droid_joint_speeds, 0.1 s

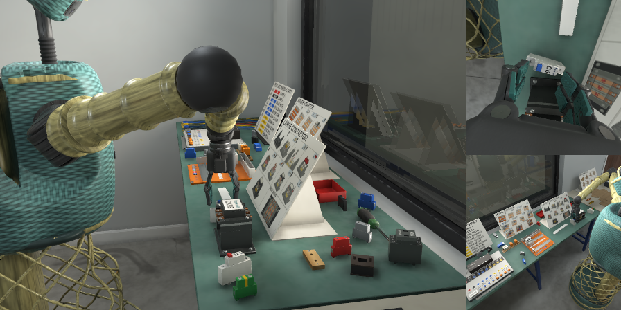R joints 124 55 51 139 95 70 7, 489 -202 90, 0 0 -100, 93 -36 0, 63. Torso joints 620. Base. Camera 147 -1382 565, 29 92 -27, 95 -31 -3

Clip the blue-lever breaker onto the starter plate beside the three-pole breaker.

[-0.08, -0.05, -0.04, -0.03, -0.09, -0.07, 0.06, 0.53, 0.000, 0.000, 0.000, 0.00]
